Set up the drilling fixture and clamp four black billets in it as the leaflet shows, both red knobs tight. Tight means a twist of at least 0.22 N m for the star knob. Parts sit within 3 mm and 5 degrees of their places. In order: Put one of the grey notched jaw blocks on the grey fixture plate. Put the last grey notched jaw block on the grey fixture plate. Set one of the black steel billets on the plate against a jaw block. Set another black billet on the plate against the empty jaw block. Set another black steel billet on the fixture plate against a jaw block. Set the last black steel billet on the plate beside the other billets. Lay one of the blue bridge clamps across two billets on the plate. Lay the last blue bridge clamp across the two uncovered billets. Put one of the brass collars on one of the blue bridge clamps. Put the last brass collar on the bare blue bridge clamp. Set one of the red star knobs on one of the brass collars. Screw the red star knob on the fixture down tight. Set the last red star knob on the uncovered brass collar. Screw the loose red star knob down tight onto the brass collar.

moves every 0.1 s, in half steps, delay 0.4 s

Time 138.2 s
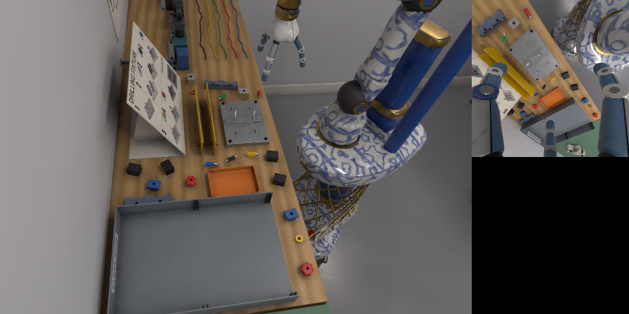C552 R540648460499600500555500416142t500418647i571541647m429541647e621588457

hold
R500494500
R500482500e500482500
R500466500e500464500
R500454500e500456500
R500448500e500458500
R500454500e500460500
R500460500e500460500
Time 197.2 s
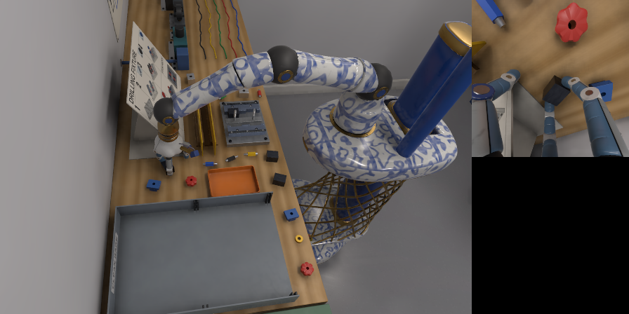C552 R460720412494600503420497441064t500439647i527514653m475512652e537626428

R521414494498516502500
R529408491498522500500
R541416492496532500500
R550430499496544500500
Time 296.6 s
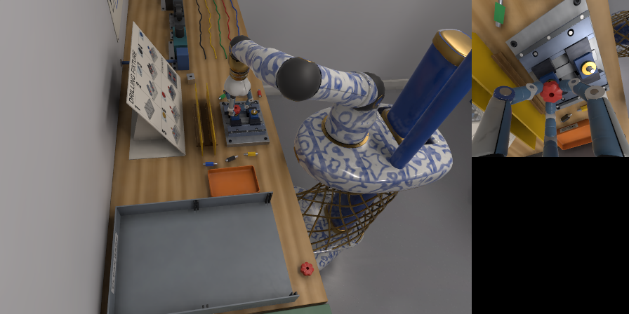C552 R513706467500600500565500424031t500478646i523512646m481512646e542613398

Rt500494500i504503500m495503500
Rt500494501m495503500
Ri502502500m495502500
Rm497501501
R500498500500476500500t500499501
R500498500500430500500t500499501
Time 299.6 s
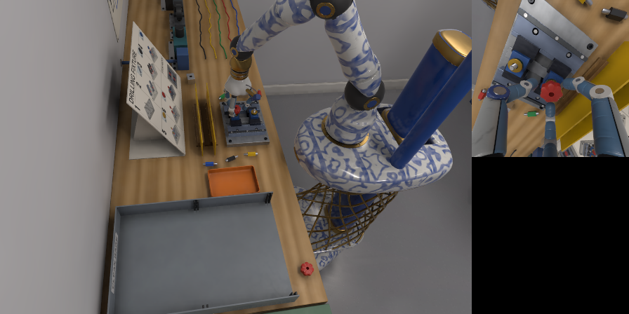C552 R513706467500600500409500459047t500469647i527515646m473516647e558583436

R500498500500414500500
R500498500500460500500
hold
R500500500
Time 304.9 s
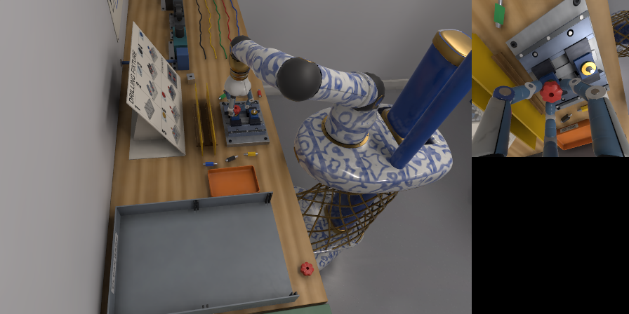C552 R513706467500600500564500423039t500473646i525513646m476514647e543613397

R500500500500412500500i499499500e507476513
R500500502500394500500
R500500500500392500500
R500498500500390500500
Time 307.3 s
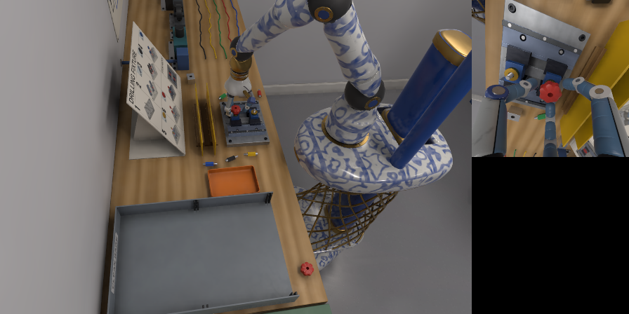C552 R513706467499600500402499482047t500468646i527515646m473516646e557583434

R502500500500400500500
R500500500498438500500
hold
R500500500500498500500
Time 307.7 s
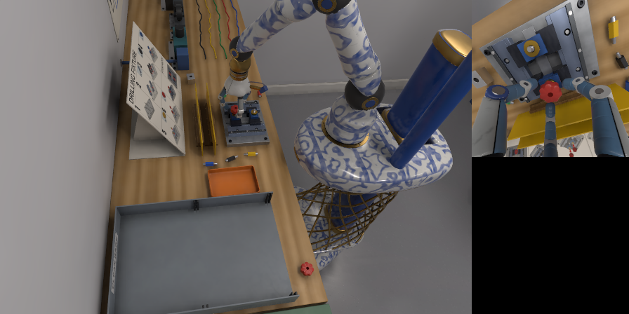C552 R513706467500600500448500415047t500468646i527515646m473516646e559582440

hold
Rt500502500i498499500m502499500
Rt500508500i493496500m506496500
Rt500511500i490495500m509494500
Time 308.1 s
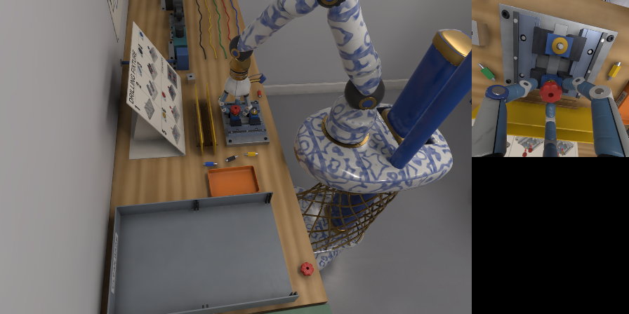C552 R513706467500600500483500401047t500468646i527515646m473516646e560581443

Rt500511500i491495500m510494500
Rt500504498i494497497m506497497
Rt500511494i484491491m515492492
Rt500516491i478487486m521488487
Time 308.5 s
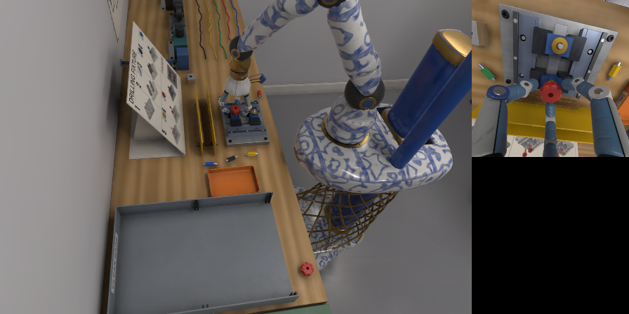C552 R513706467500600500483500401038t500473646i523513646m476514646e560581443

Rt500514493i481489489m518490490
R500498500500508500500
R500498500500546500500i481489490e496502481
R500498500500586500500
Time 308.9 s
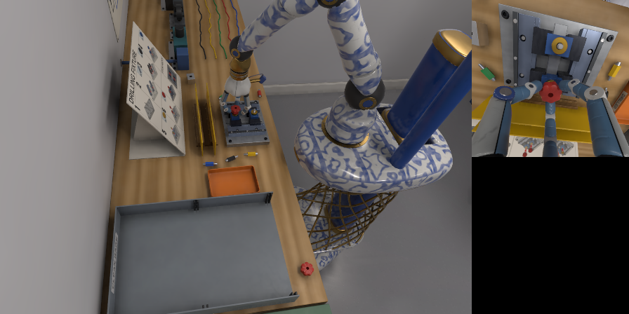C552 R513706467500600500483500401031t500477646i521512646m480512646e560581443

R500498500502602500500t500515494i479489489m518489490
R500498500500606500500t500517492i476489487m520487488
R500498500500608500500t500519491i473487484m523485486
R500498500500608500500t500520490i472487483m524484485e488510463
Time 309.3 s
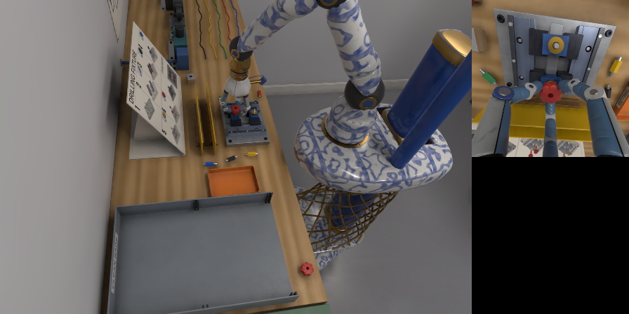C552 R513706467500600500460500408030t500477645i521511646m481512645e559582440

R500498500500608500500
R500496500500606500500
R500496500500606500500
R500498500500606500500
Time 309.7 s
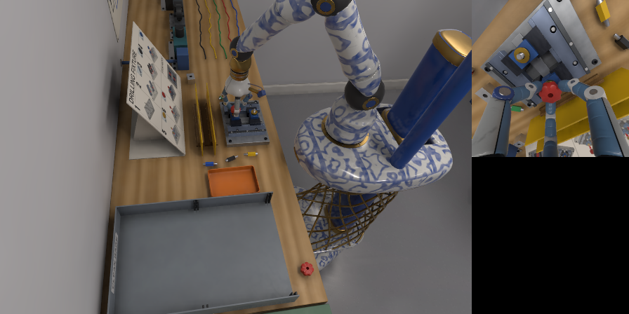C552 R513706467500600500406500466030t500477645i521511646m481512645e557584433

R500498500500606500500e486518460
R500496500500606498500
R498496500502608498500
R498498500502606500500
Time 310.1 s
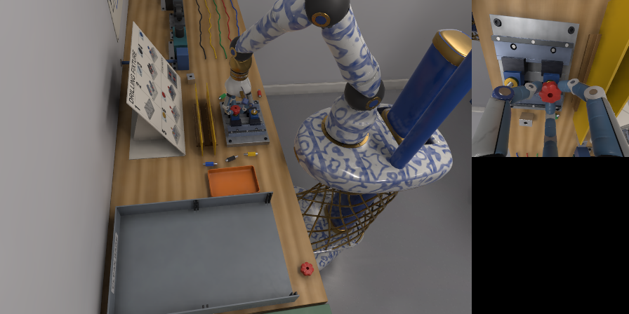C552 R513706467500600500411500546029t500477645i520511646m481511645e554586426

R500498500500608500500
R500496500500608500500e486526462
R498496500500608500500
R498496500500606500500
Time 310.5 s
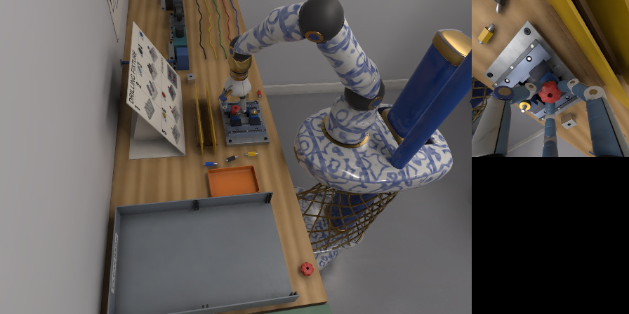C552 R513706467500600500473500596029t500477645i520511645m480511646e551591418

R500496500500606500500e488532465
R500496500502606500500
R498496500500608500500
R498496500500608500500
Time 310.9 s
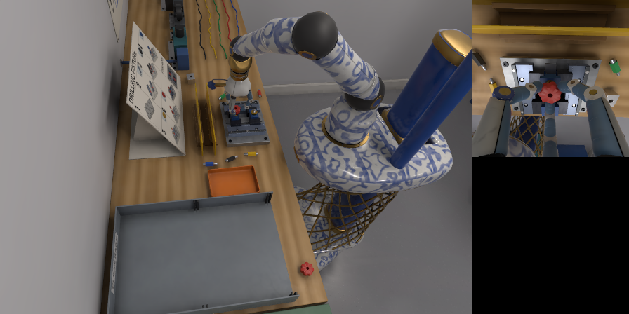C552 R513706467500600500552500585029t500478645i519511645m480511646e548597410

R500496500500606498500e487536470
R500496500500606500500m525483483
R498498500500608500500
R500496500500600500500e492532481
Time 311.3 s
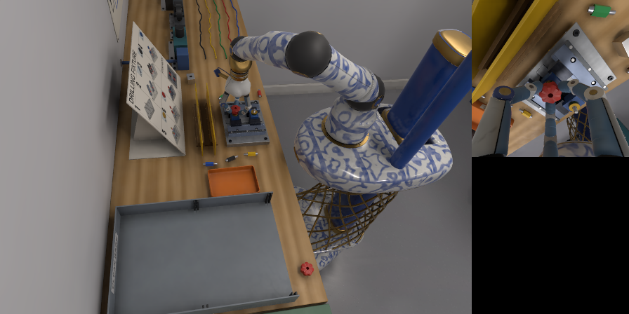C552 R513706467500600500598500520029t500478645i520511646m480512646e545605403

R498496500500562500500
R498496500500522500500
hold
hold
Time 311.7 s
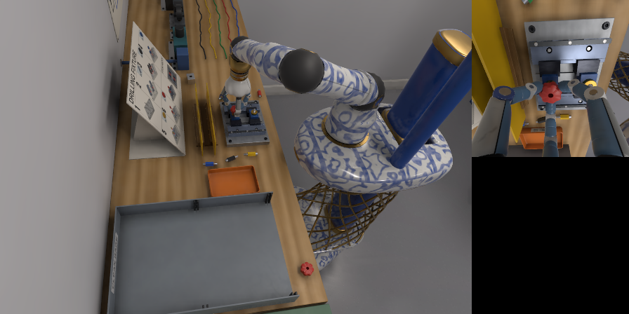C552 R514706467500600500587500451029t500478645i520511646m481512646e543610399

Rt500515493i479489488m518487489
Rt500505498i492496497m507495497
Rt500499500i500500501m499500500
Rt500499500i500501500m499500500
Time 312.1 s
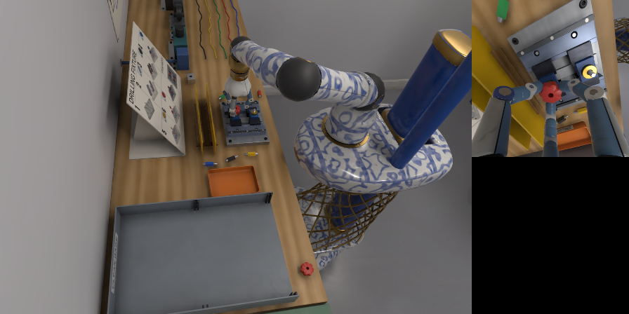C552 R513706467500600500570500429030t500478645i521511646m481512646e542613398

Rt500498500i500500499m498500500
R502500500t500498500i500500499m498501500
Rt500495500i503502499m495502500
Rt500495500i504503499m495502500
Rt500496500i503502500
Rt500497501
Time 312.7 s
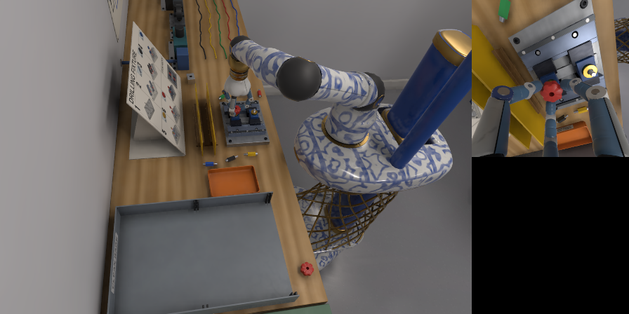C552 R513706467500600500571500429035t500475646i524513646m479513646e543613398

R500500500500492500500m498501501
R500500500500454500500
R500500500500412500500
R500498500500394500500e508472521
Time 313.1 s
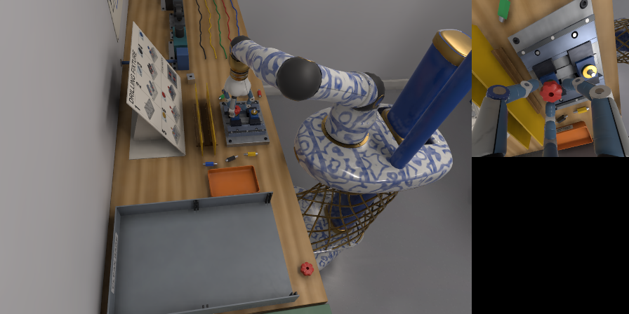C552 R513706467500600500571500429045t500470646i527515646m474515646e542613398

R500498500500392500500
R500500500500392500500
R500500502500390500500
R500498500500392500500e513468526
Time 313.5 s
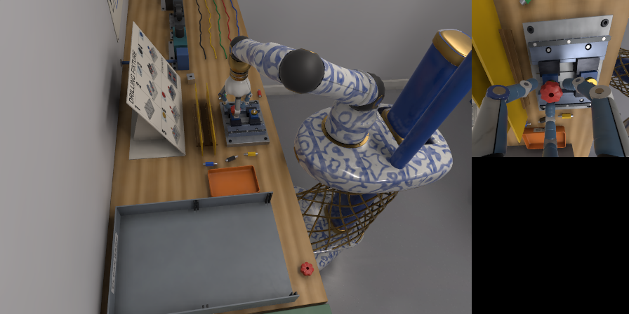C552 R513706467500600500595500467047t500469647i527515646m473516647e543609400

R500498500500392502500
R502500500500390502500
R502500502500392500500e513472532
R500498500500392500500
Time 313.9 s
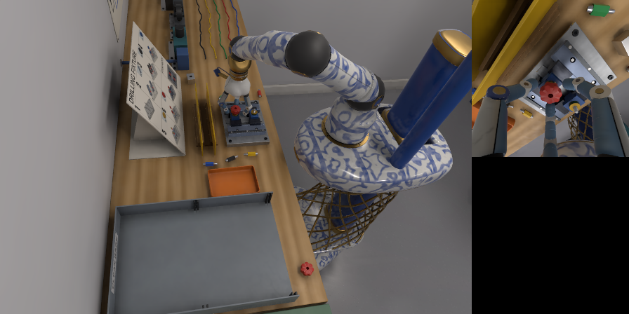C552 R513706467501600500583499556047t500469647i527515646m473516647e546601407

R500498500500392500500
R500498500500392500500
R500500500500392500500e513478534
R500500500500392500500
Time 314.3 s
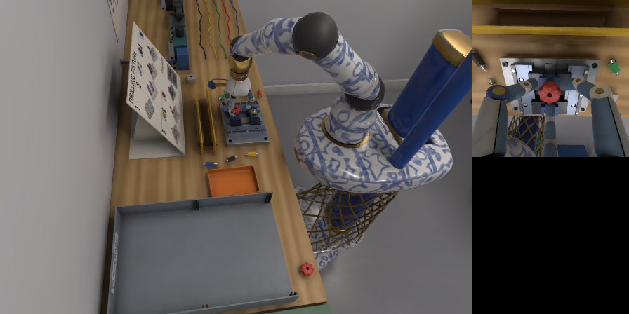C552 R513706467500600500524500597047t500469647i527515646m473516647e549595412

R500500500500392500500
R500500500498392500500
R500498500498392500500e513486534
R500498502500392500500
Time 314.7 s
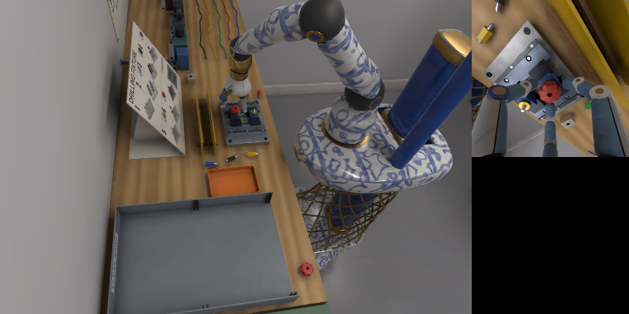C552 R513706467500600501436500577047t500469647i527515646m473516647e553588422

R502500500500392500500
R502500500500390500500
R500500500500392500500
R500500500500392500500
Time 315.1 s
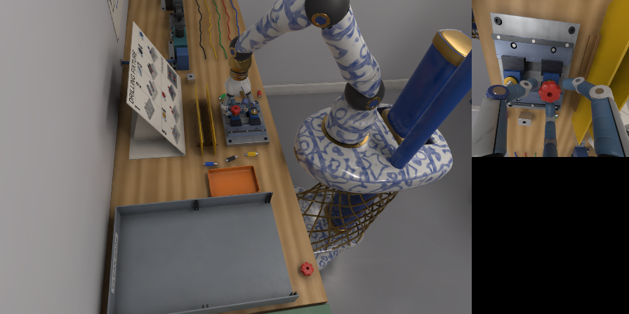C552 R513706467500600500400500505047t500469647i527515646m473516647e556585430

R500498500500392500500e507494525
R500498500500392500500
R500500500500400500500
R500500502500438500500
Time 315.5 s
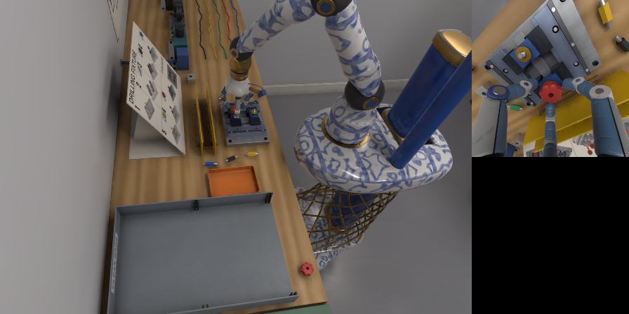C552 R513706467500600500430500429047t500469647i527515646m473516647e558582438

hold
hold
hold
Rt500503500i498499501m503498500
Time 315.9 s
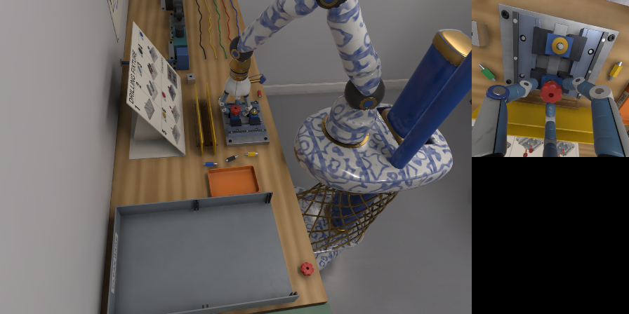C552 R513706467500600500488500401047t500469647i527515646m473516647e560581442

Rt500508500i494497501m508495500
Rt500512500i490494500m511494500
Rt500502500i496498499m504498499
Rt500508496i488493494m512493494
Rt500516491i478487487m522487486
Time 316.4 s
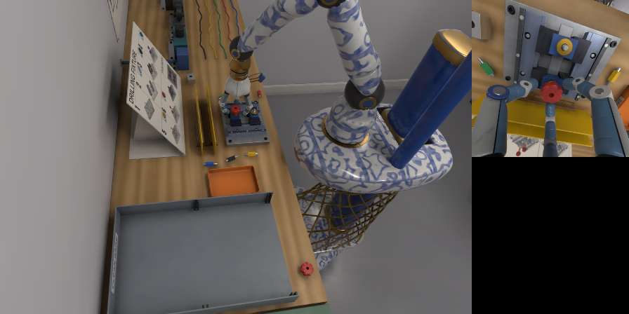C552 R513706467500600500491500400044t500470647i526515647m474515647e560581443

R502500500500506500500t500522489i471484482m529484481
R502498500500548500500
R502498500500592500500t500520490m528485483
R500498500500610500500e489506467
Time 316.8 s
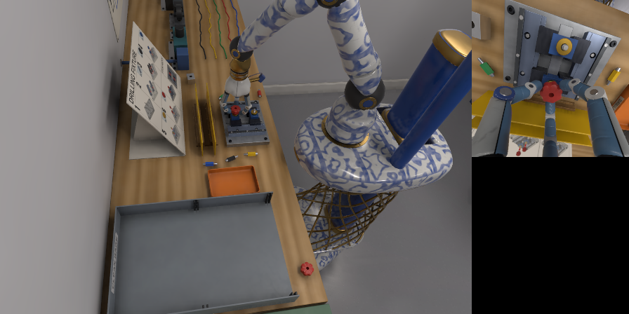C552 R513706467500600500491500400031t500478646i521512646m479511646e560581443

R500498500500614500500
R500498500500612500500
R500498500500614500500
R498498500500614500500e488512463
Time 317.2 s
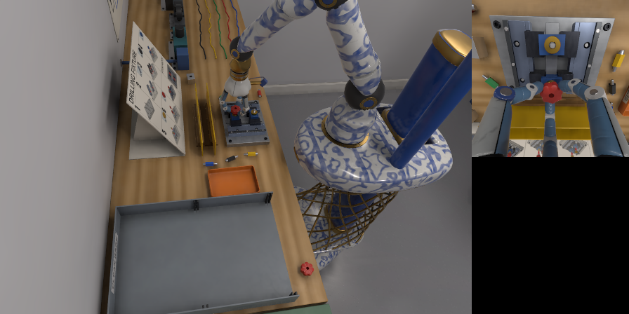C552 R513706467500600500457500410029t500479645i521511646m480511646e559582440

R498496500500612500500
R498496500500614500500
R498498500500614500500
R498498500502614500500i471487483m528487483e485520456
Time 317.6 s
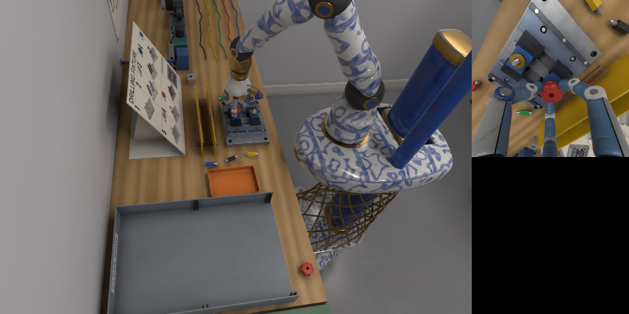C552 R514706467500600500401500485029t500479645i521511646m481510646e556584431

R496496500502614500500
R496496502500614500500
R498496502500614500500
R498496502500614500500e484530458
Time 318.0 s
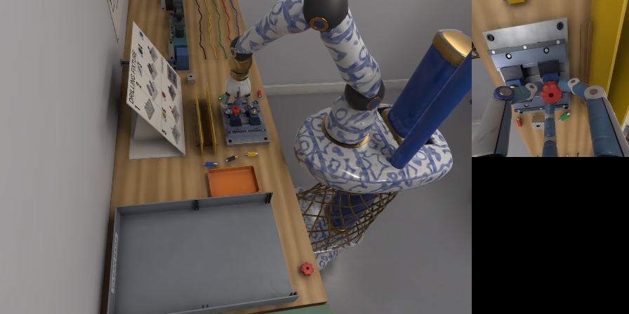C552 R514706467500600500425500566029t500478645i521510646m480510646e553588423

R498498502502614500500
R498496504502614500500
R498496504500614500500
R498496504500614500500e483536466
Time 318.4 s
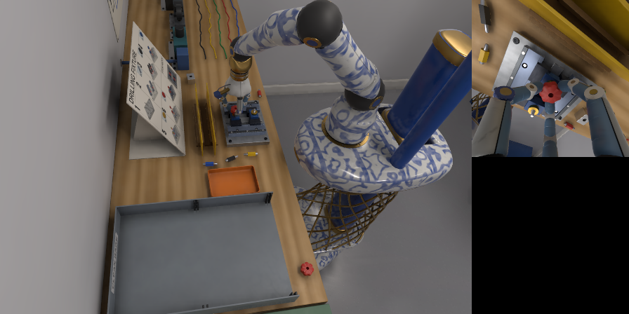C552 R514707467500600500501500600029t500479645i521511646m480511646e550594414

R500496504500614500500i470489482m527485482
R500498502500614500500i469493483m526480482
R502496502500608498500t500518491i467497483m522475482e489536473
R504496502500568498500i466498483m520472482
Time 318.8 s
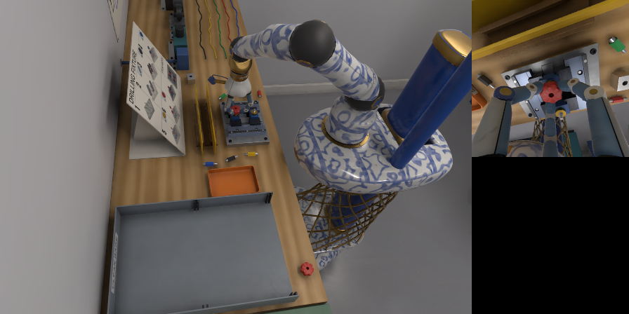C552 R513707467500600500577500564029t500479645i522508646m481513646e546601406

Ri465499482m519471482
Ri465500482m519470482
Ri465501483m518469482
Rt500514493i472498487m518476486
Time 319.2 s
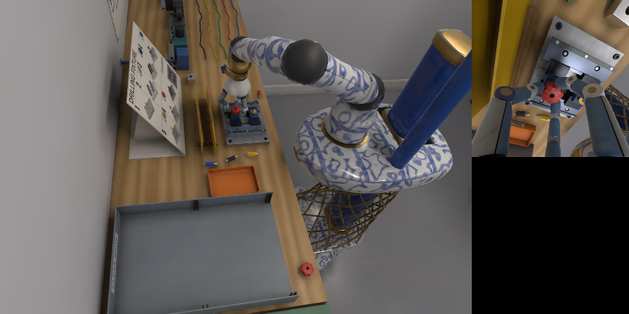C552 R513707467500600500599500490029t500480645i523504645m486519645e544608401

Rt500505498i491499497m506492497
Rt500501500i502499501m501501500
Rt500500499i503500500m500501499
R500498500500502500500t500499499m499501499
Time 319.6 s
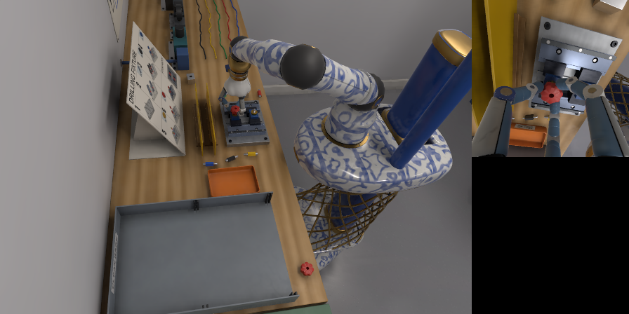C552 R513706467500600500599500487029t500479645i521507645m484518646e544608402

R500500500t500499499i502501499m498501499
Rt500495500i504504500m494502500
Rt500493501i504507501m492499501
Ri502507501m492497501
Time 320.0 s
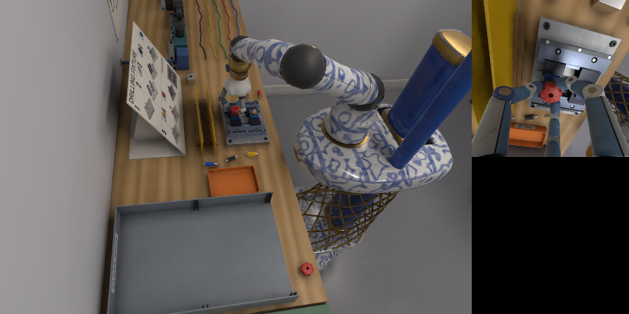C552 R513706467500600500599500486033t500476646i524506646m484520646e544608401

Rt500497501i500506501m495496501
R500498500m497497500
R500494500
R500490500m499499500
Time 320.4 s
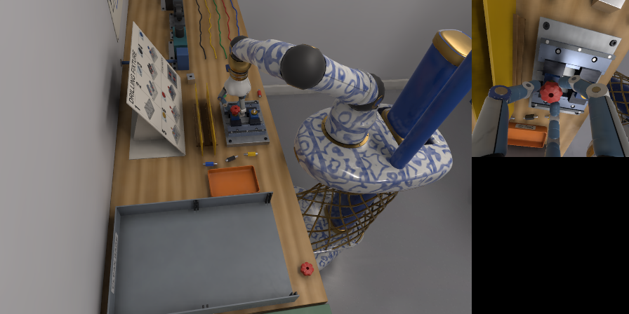C552 R513706467500600500599500485043t500471646i527511646m477520646e544608401

R500482496500498500500
R503474488500494500500
R507468473500486500500
R509466457500476500500
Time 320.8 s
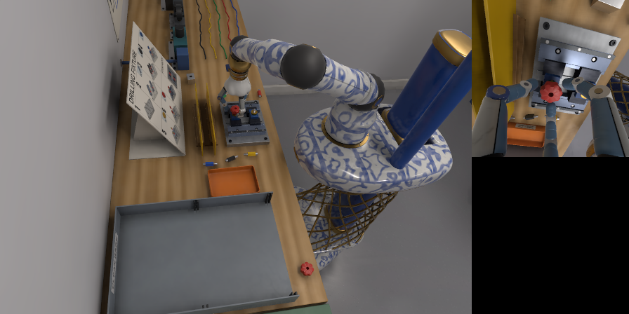C552 R513705467500600500599500485046t500469646i527515647m473516646e544607401

R511470437500464500500
R513476417500454498500e565472453
R517482399500444498500e578476450
R520492384500436498500e587474455
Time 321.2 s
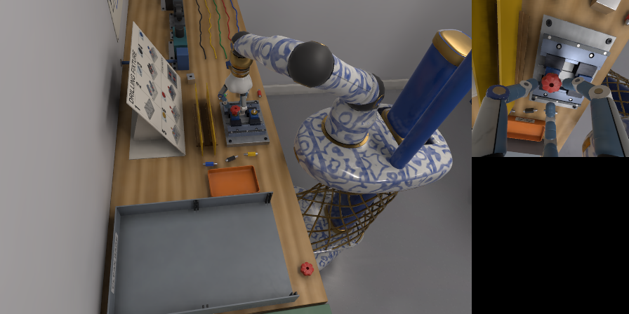C552 R514700463500600500600500493046t500469646i527515647m473516647e551602397

R521496380498432500500e590474463
R521498376498430500500
R523500376498430498500
R523500376498430498500
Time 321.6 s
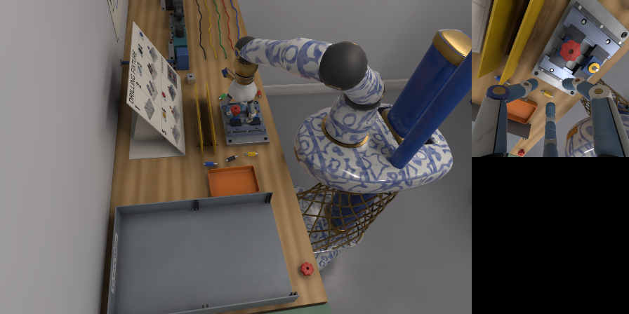C552 R518695443500600501595500531046t500469646i527515647m473516647e569596387

R525500378498432500500
R531500381498432500500e565490493
R539500381498430500500
R544500384498430500500
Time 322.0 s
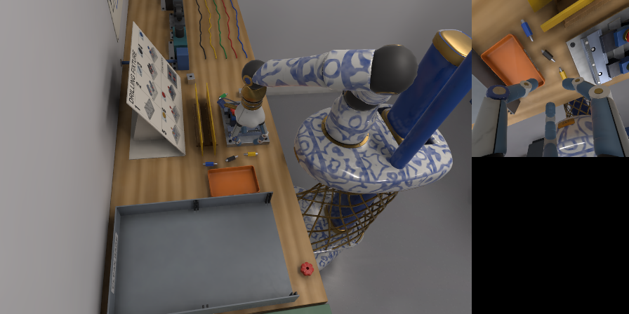C552 R522695419500600501571499571046t500469646i527515647m473516647e583592383

R554500389498430500500
R560500392498432500500
R566500392498432498500e546496505
R566500392498430498500e540500502
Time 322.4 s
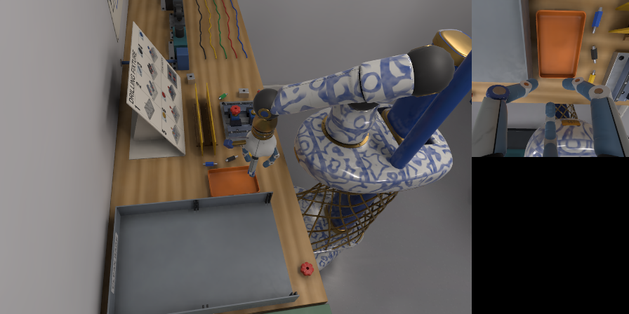C552 R530695393500600501525499597046t500469646i527515647m473516647e599590381

R565504396498432498500e532504499
R565510398498434500500
R563522402498436500500
R558534410498440498500
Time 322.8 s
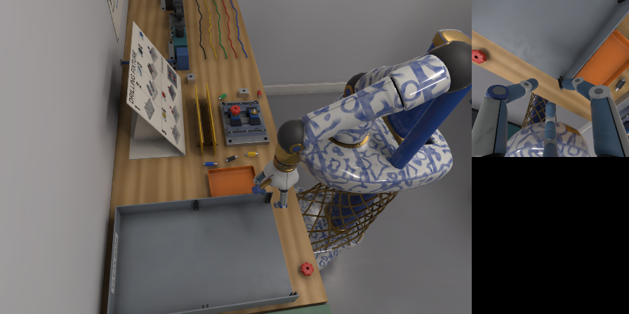C552 R543695369500600501472499596046t500469646i527515647m473516647e610589383

R548544423498450498500
R539550436498460500500
R527548453498470500500
R518542468498478498500e501528476
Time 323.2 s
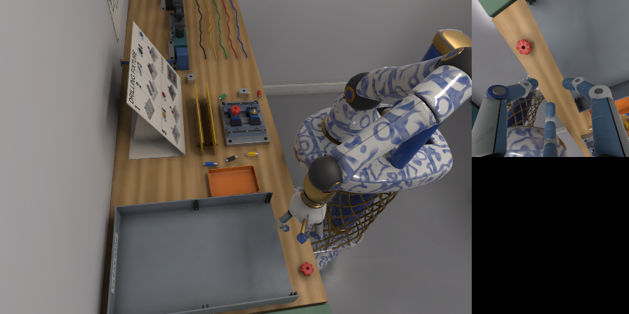C552 R559698344499600501424499565046t500469646i527515647m473516647e617592380

R510532481498486500500
R505520490498494500500
hold
R498502500
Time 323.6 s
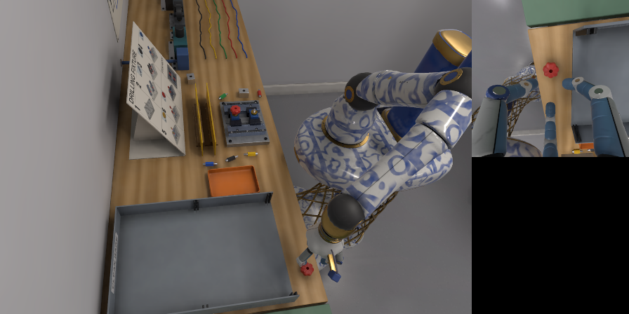C552 R567707332500600501410499543046t500469646i527515647m473516647e618598375

hold
hold
R496504502500502500500t500498500i502501500m498501500
R494510501500504500500
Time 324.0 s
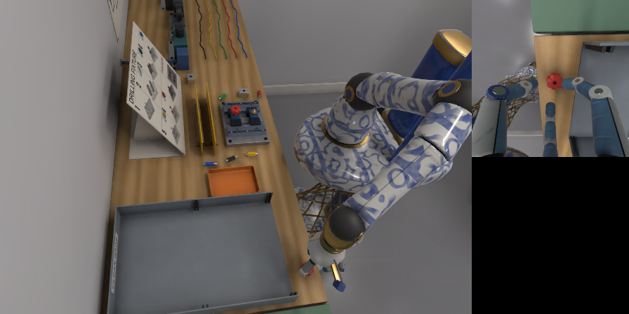C552 R569712329500600500407500537046t500469646i527515647m473516647e618601372

R490520501498506500500
R490528501498506500500
R492532501500504500500
R496530500
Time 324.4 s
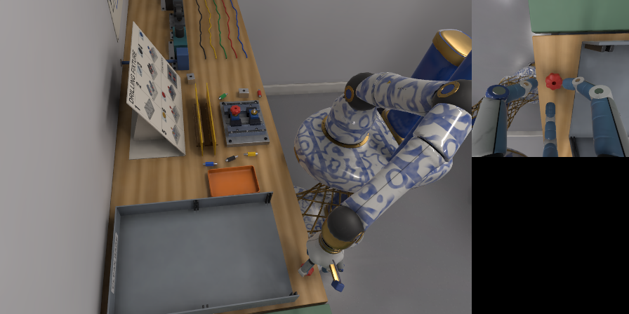C552 R568713329500600500408500538049t500467646i528516647m472517647e617602371

R500522500
R500514502
hold
R500502500
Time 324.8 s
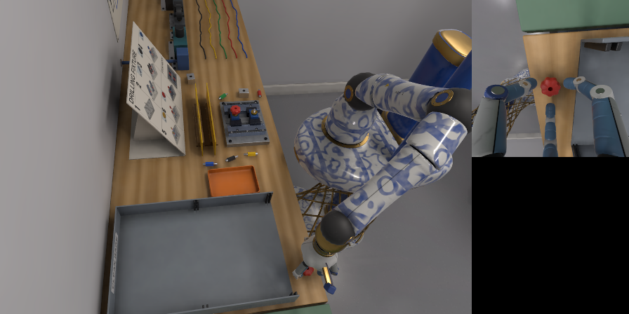C552 R567720329500600500409500541050t500467646i529516647m471517647e615606368

hold
hold
Rt500502500i497499500m502498500
Rt500508500i493496500m507496500
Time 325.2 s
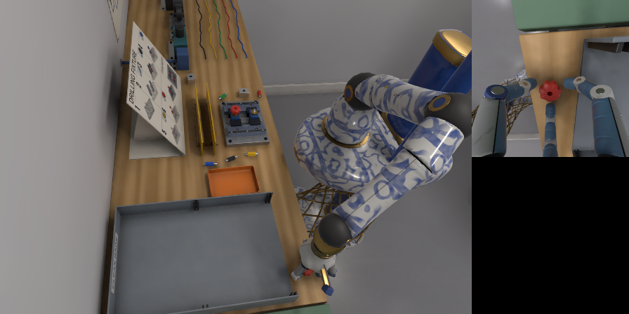C552 R567722329500600500409500541050t500467646i529516647m471517647e615606368

Rt500512500i489494500m510494500
Rt500512500i489494500m510494500
Rt500503499i495498498m505497498
Rt500509495i487493493m513493493
Rt500516491i479488487m522488487
Rt500520490i475486485m525486485
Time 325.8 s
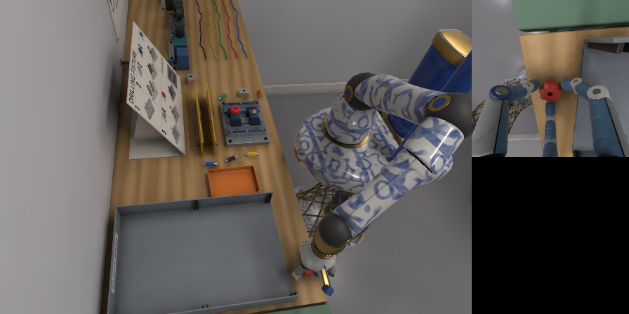C552 R567722329500600500409500541033t500476647i521512647m478513647e615606368

Ri475486485
R500494500m525485485
R500488502t500520490i474485484
R497480506500498500500m526485484
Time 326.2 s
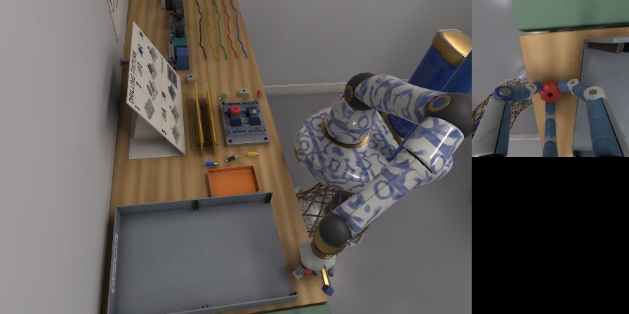C552 R567722329500600500409500541029t500478645i520511646m480512646e615606368

R495470512500494500500i473485483
R491456525500488500500t500521490
R486444539500482500500
R478442556502472500500e494450542
